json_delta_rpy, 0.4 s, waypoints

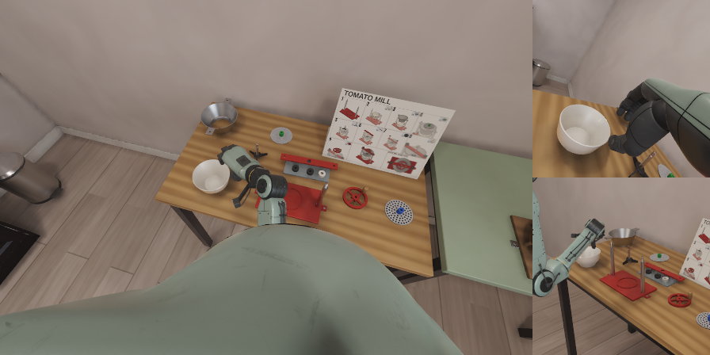R 521 251 163, 27 39 -88, 58 66 48, 43, tips 19 25 149, 27 87 150, 5 88 150, -16 88 145. Camera 97 15 861, 51 11 -85, 22 -98 0

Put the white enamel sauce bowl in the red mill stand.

{"arm": {"position": {"x": -35.5, "y": 18.5, "z": -65.1}, "rotation": {"roll": -2.3, "pitch": -1.8, "yaw": 17.2}, "grip": 0.38, "thumb": {"thumb_x": 0.1, "thumb_y": -0.1, "thumb_z": 0.1}, "index": {"index_x": 0.0, "index_y": 0.3, "index_z": 0.2}, "middle": {"middle_x": 0.0, "middle_y": 0.4, "middle_z": 0.1}, "ring": {"ring_x": 0.0, "ring_y": -0.6, "ring_z": 0.0}}}
